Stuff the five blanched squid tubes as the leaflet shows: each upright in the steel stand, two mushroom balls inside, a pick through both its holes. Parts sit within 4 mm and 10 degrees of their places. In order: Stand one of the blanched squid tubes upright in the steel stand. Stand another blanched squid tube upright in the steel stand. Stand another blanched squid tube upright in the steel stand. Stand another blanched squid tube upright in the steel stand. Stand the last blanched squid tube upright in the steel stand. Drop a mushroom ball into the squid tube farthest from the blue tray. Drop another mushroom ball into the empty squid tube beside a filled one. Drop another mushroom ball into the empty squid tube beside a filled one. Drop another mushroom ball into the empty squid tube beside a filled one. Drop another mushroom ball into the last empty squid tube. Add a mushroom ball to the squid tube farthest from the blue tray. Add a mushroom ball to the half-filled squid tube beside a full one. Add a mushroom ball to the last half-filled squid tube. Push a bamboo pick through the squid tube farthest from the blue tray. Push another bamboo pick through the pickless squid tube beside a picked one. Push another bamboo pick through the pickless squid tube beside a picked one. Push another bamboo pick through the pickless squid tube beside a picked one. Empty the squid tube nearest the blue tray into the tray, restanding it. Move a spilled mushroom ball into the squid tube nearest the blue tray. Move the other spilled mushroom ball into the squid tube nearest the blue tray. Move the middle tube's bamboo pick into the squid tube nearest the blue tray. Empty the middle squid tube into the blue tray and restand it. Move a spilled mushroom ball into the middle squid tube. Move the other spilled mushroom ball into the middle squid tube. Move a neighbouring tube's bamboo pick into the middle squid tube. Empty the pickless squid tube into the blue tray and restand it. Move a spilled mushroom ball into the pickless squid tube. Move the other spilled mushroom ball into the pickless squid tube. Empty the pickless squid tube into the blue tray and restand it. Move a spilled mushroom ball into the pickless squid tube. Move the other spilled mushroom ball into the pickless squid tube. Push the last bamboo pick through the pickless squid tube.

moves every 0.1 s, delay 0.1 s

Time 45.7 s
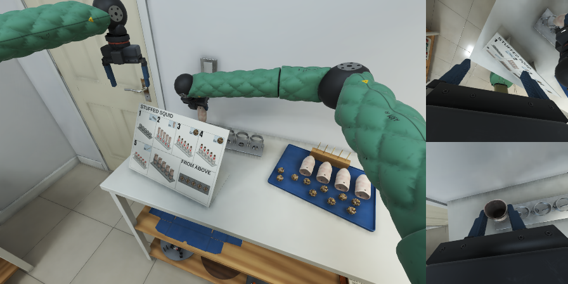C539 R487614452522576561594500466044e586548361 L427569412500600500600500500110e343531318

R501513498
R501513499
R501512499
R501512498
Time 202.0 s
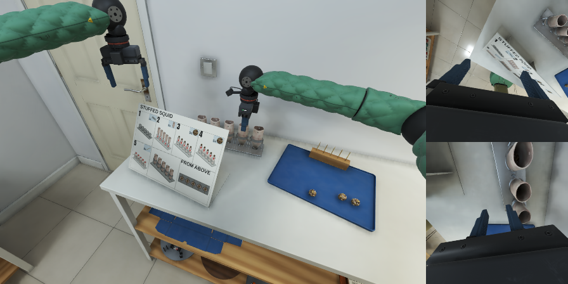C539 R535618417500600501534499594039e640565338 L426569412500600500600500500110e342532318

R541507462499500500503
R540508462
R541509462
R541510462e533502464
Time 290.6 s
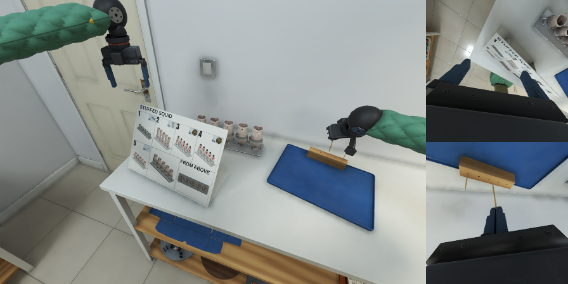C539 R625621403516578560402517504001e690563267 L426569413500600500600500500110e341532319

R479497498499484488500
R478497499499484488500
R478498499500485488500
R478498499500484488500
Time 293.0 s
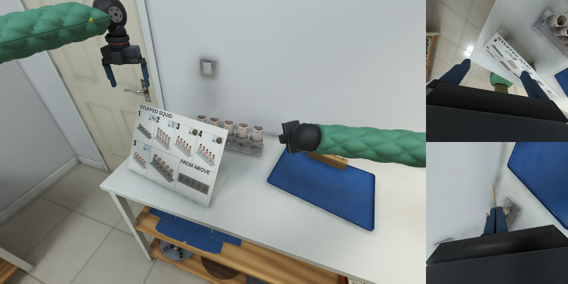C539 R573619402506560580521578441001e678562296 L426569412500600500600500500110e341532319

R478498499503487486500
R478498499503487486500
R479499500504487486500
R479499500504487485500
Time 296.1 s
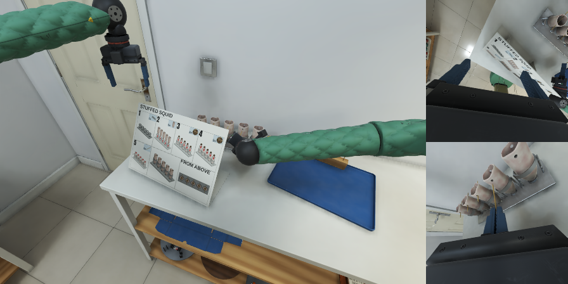C539 R528631410496548588577557472001e647567333 L426569412500600500600500500110e342532318

R505498505
R505498507
R504498509
R505498511
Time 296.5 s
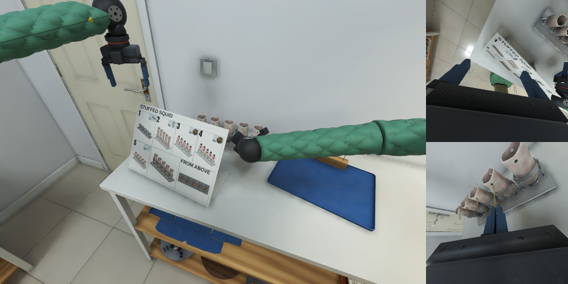C539 R530630412495549587577557472001e648566332 L426569412500600500600500500110e342532318

R506499514e497497503
R508500518
R508501519
R509501518
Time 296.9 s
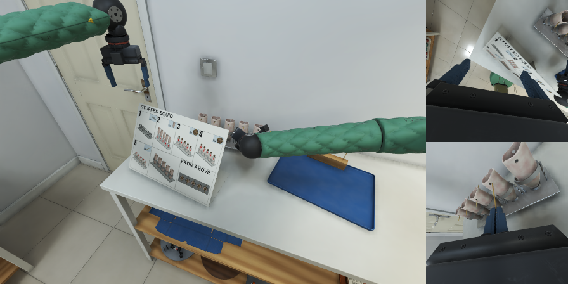C539 R531630418495548587577557473001e648565332 L426569413500600500600500500110e342532319

R509500518
R508499516
R507499515
R503499508
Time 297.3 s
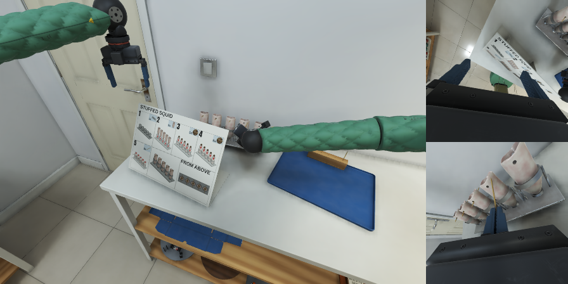C539 R534631425495549587577557472002e648564332 L426570412500600500600500500110e342532319

R501498502500499500512
hold
hold
hold
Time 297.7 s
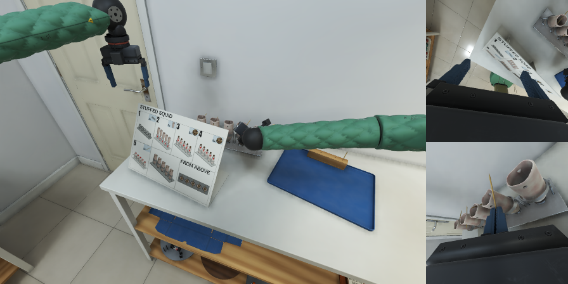C539 R535631427495549587577557472005e648564332 L426569412500600500600500500110e342532318

hold
hold
hold
hold
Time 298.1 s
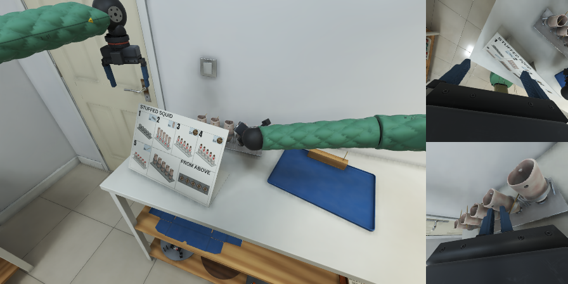C539 R535631427495549587577557472014e648564332 L426569412500600500600500500110e342532318

R500488496
R499477494e499487502
R496473496497501499500e494483506
R492475498494502498500e486481512
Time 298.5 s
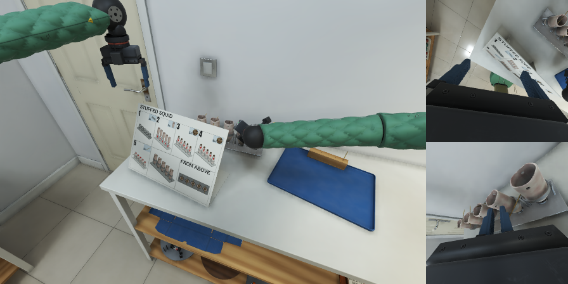C539 R535628426495549587577557473014e649561331 L426569412500600500600500500110e342532318

R491482500489503496500
R492491500484504494500
R492494501482505494500
R492495501482505493500
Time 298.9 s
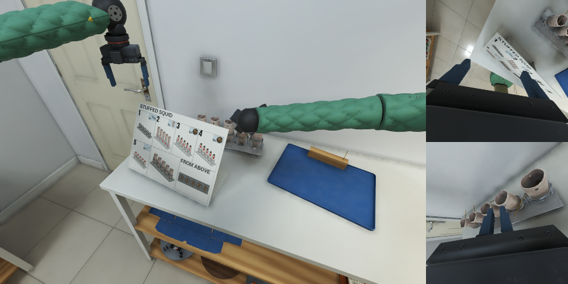C539 R531619426501562579579548461014e643551336 L426569412500600500600500500110e342532319

R492495501482505493500
R492495500482505493500
R493495500483505494500
R493495500483505494500
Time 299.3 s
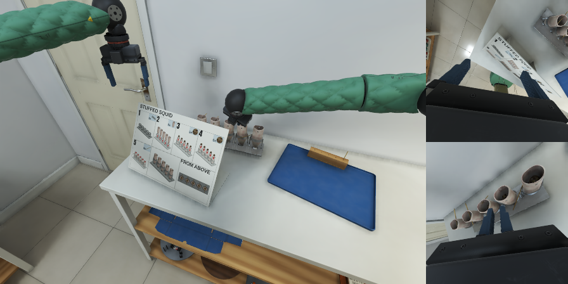C539 R528618427513579560579528446014e633544343 L426569412500600500600500500110e342532318

R493495500484504494500
R493494501487504495500
R496492501492502497500
R498491500
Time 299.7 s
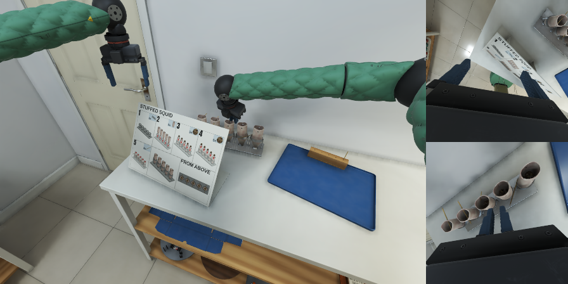C539 R524616428523589540577508437014e622540348 L426569412500600500600500500110e342532318

hold
R501497498
hold
hold
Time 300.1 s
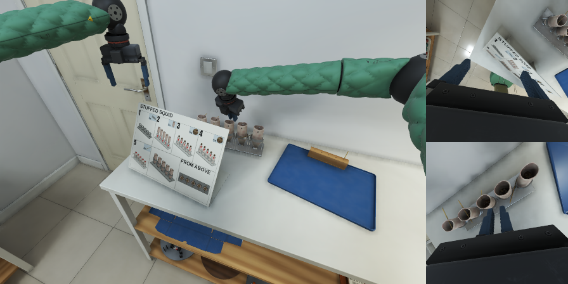C539 R524614428524590537577505436014e621539349 L426569412500600500600500500110e342532318

hold
hold
hold
hold
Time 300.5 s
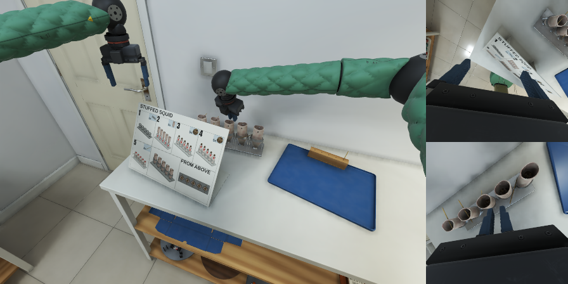C539 R524614428524590537577505436014e620539349 L426569412500600500600500500110e342532318

hold
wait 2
R504500501499505501505e493504504
R507502503498509503508e494507504
R508503503497513504500e492508505
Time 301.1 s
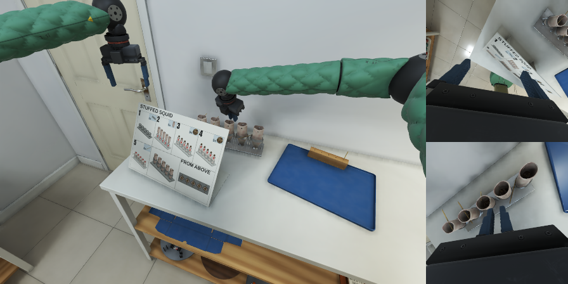C539 R524615429525590535574505433014e620539349 L426569412500600500600500500110e342532318

R508503502497516505511e493513505
R507501502497518506500e492512505
R507502502497518506504
R507502502497518505500
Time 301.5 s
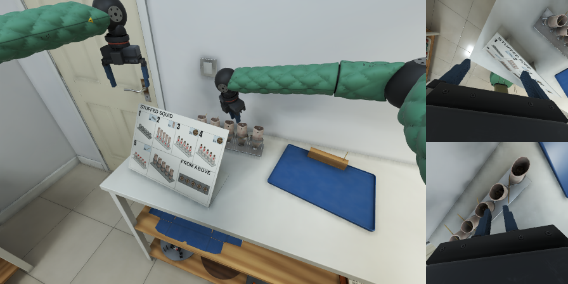C539 R527616430525593526559507419026e620542349 L426569412500600500600500500110e342532318

R507502502497518505504
R507502502497518506500
R507502502497518506504
R507502502497518505500
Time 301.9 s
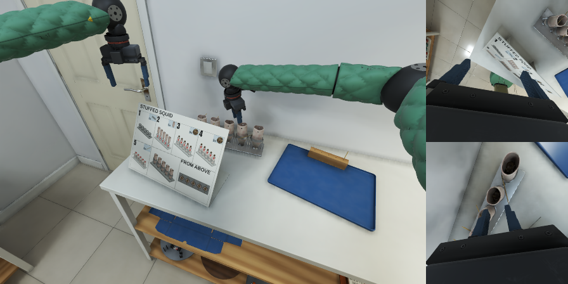C539 R530618431523596514532507405038e620545350 L426569412500600500600500500110e342532318

R507501503496518505504
R506501503497518506500e493509504
R506502502497518506503
R506502502497518506500
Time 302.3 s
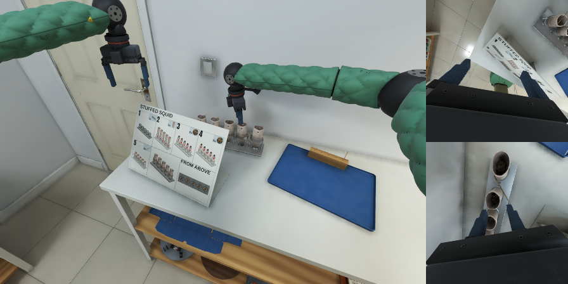C539 R532619433517598504505503400045e620549350 L426569412500600500600500500110e342532318

R506503502497518506505
R507502503497518505500
R507503503497516505500
R506510502498511504500
